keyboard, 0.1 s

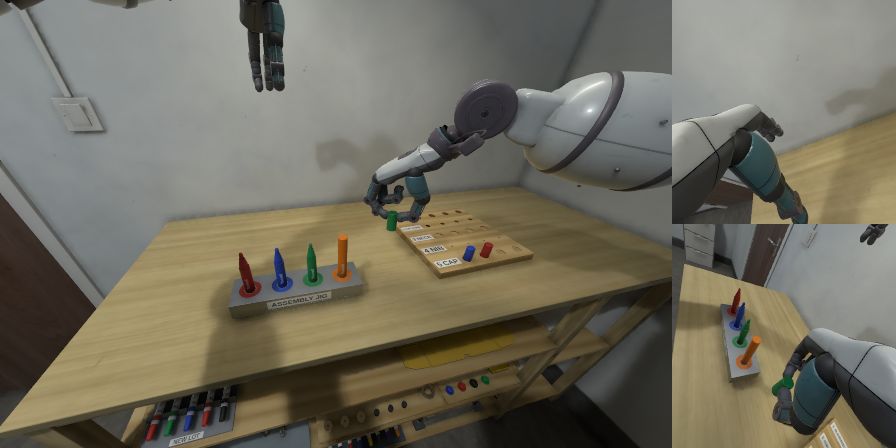R 125 250 438, 1 100 -1, -86 1 50, 7, tips 24 37 133, 27 73 135, 9 55 79. L -136 -14 555, 0 100 0, 41 0 -91, 119, tips 22 14 152, 30 -130 154, 6 -130 154. Base. Camera 1263, 0 52 86, 100 0 0

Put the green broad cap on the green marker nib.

R> a23 r5 s5 x7
